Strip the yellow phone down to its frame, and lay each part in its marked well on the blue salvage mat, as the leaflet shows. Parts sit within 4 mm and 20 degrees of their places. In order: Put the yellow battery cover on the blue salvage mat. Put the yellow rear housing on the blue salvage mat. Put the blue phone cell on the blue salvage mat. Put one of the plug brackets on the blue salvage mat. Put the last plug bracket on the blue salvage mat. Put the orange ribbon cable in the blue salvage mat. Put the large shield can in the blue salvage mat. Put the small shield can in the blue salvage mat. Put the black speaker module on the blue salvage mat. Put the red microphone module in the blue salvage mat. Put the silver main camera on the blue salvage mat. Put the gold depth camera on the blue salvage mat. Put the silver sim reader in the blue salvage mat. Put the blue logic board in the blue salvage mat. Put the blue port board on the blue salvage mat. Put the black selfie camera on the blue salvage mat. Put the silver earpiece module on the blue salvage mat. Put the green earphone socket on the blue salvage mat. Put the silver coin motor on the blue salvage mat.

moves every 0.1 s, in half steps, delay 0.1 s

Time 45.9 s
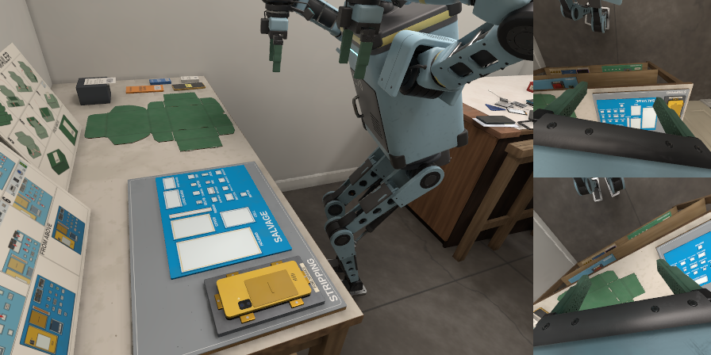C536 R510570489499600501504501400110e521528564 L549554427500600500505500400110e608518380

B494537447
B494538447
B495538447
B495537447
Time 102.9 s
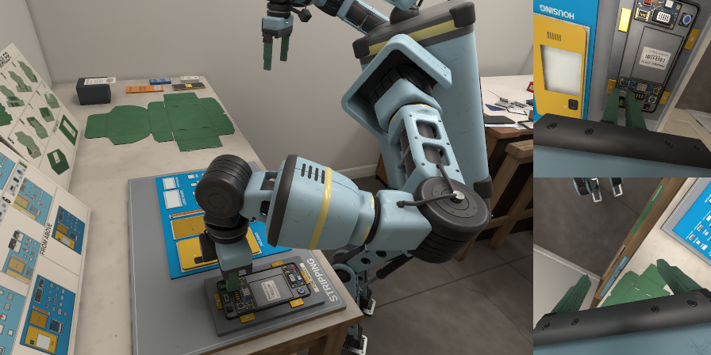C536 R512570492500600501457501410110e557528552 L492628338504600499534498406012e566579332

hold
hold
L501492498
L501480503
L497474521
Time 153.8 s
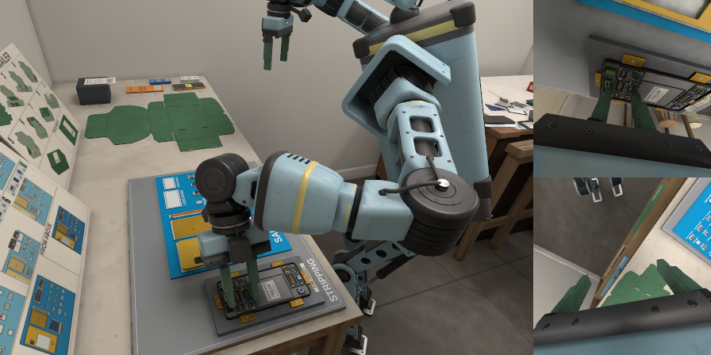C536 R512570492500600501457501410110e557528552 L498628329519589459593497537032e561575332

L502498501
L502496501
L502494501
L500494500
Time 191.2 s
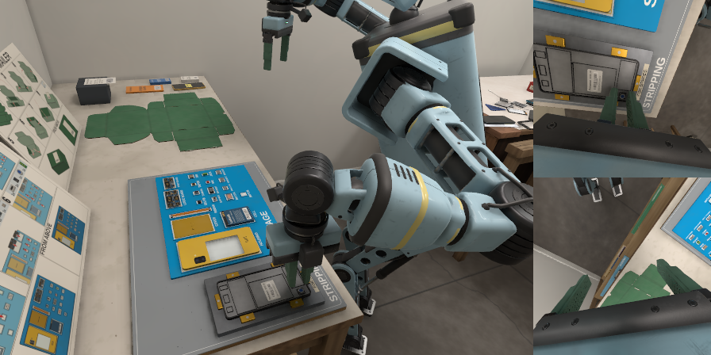C536 R512570492500600501457501410110e557528552 L522625338505600501596495529016e595581334

L502502497500496500500
hold
L500500500
hold
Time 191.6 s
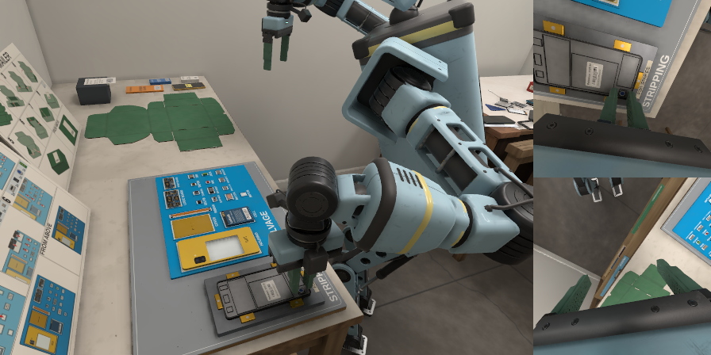C536 R512570492500600501457501410110e557528552 L523626336505600501594495535016e596581334

L500504500
L500510500
L500514500
L500514500
L500508500
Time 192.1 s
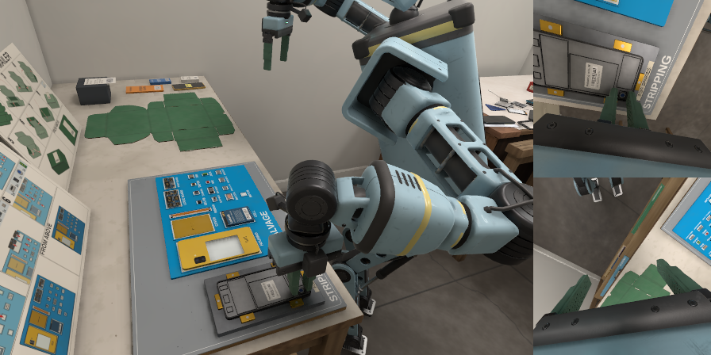C536 R512570492500600501457501410110e557528552 L523628336505600501594495535016e596582335

hold
hold
L500502500500500500492
hold
hold
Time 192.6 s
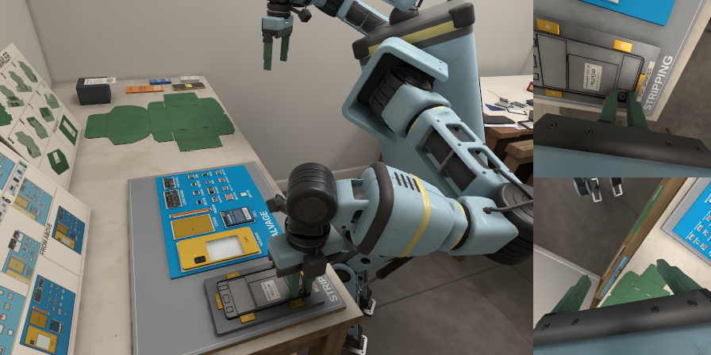C536 R512570492500600501457501410110e557528552 L523628336505600501594495535016e596582335

hold
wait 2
L497490501
L498480503
L493476521
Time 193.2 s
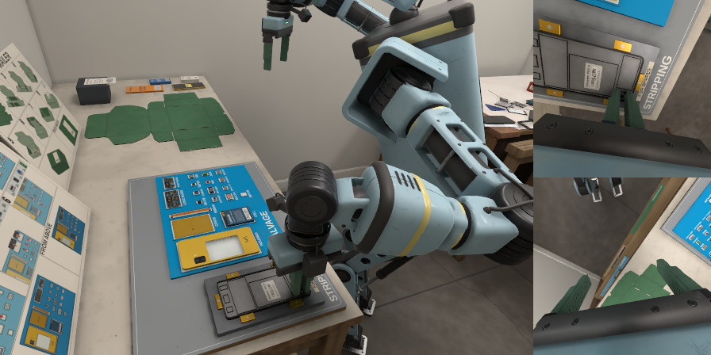C536 R512570492500600501457501410110e557528552 L523627336505600501594495535009e596582335

L484478539
L474482561
L470488577
L466494589499500502500
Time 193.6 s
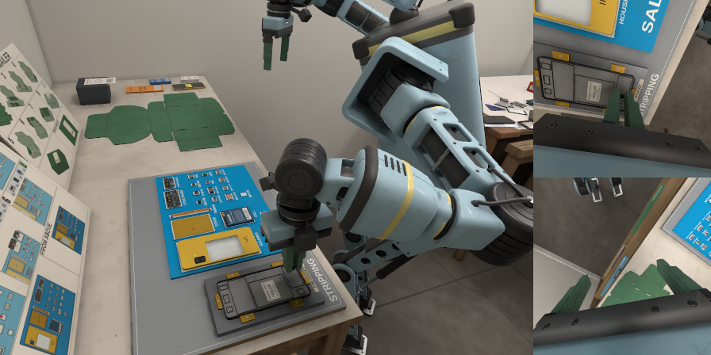C536 R512570492500600501457501410110e557528552 L519623345505600501594495535009e592581333

L462498596
L461500597
L461500597
L461502597501500503500
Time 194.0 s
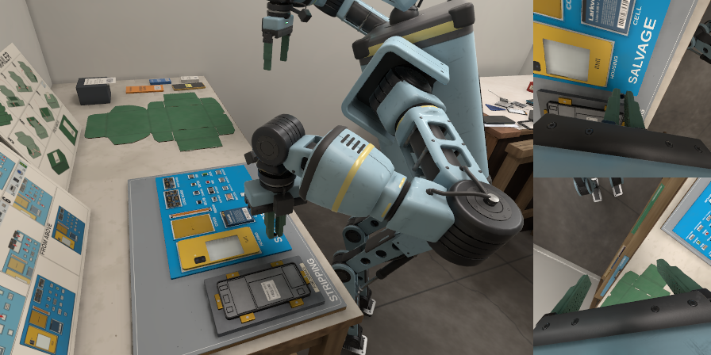C536 R512570492500600501457501410110e557528552 L510622368504600500594496535009e577579331

L461504597
L461506597501500503500
L461508597
L462510591
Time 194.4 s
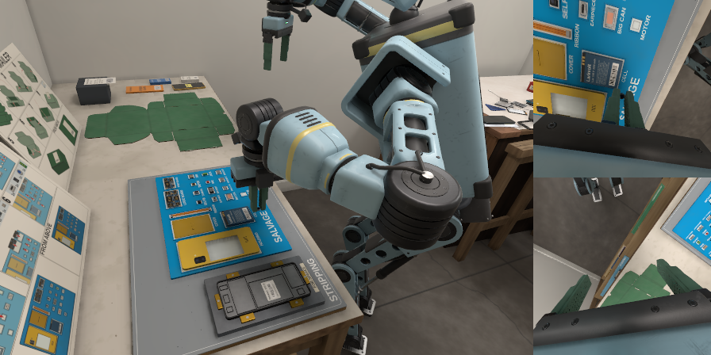C536 R512570492500600501457501410110e557528552 L501624389502600499594498535009e555573333

L464512583499500502500
L472514569
L478514554
L484514537
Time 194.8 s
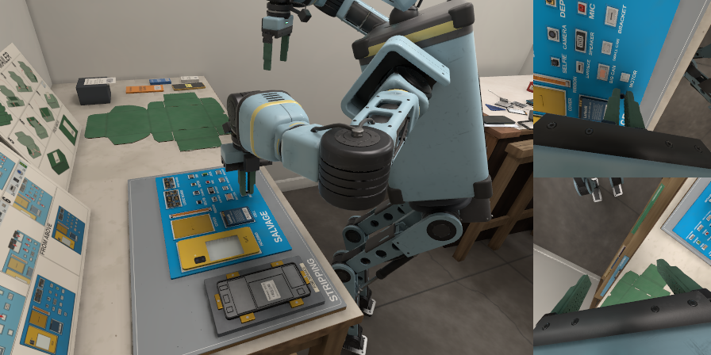C536 R512570492500600501457501410110e557528552 L494627406501600498594499535009e534563341

L490516522
L496510511
hold
hold
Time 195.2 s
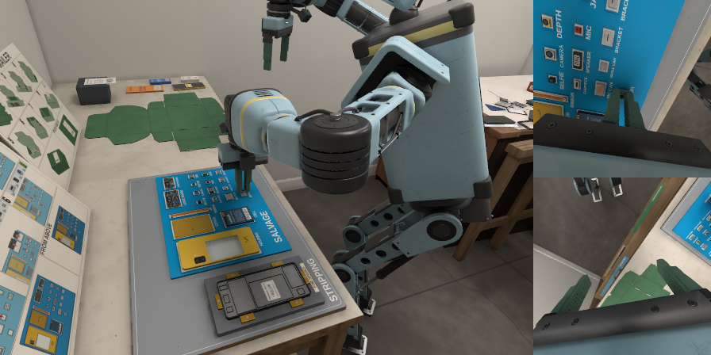C536 R512570492500600501457501410110e557528552 L492629411501600499594499535009e528560345

hold
L501508498501500503500
L501516498502500504500
L501512498
hold
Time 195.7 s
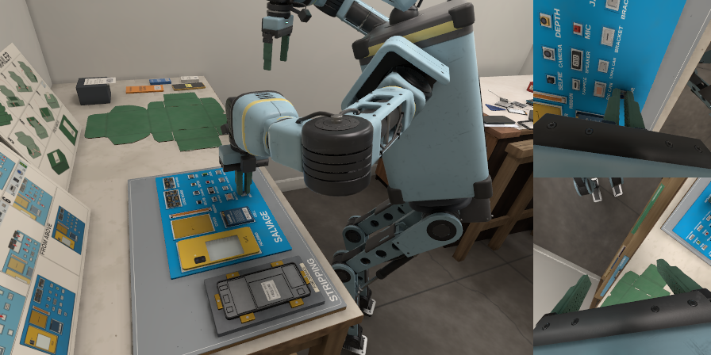C536 R512570492500600501457501410110e557528552 L492631410500600500594500535009e528561344

hold
L500500500500502500505
hold
L500500500500500500500
